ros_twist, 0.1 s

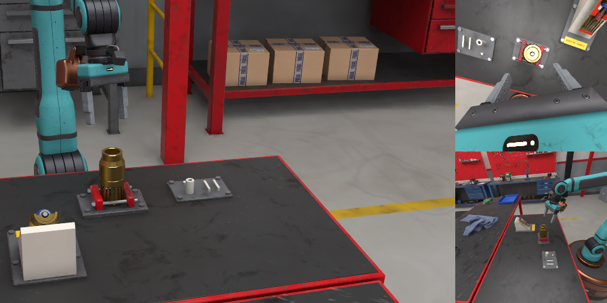R 526 -85 209, 27 -5 -96, 21 -97 11, 85. Camera 1955 -809 865, -73 54 -42, 57 82 6

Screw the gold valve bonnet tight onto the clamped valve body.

finished: true
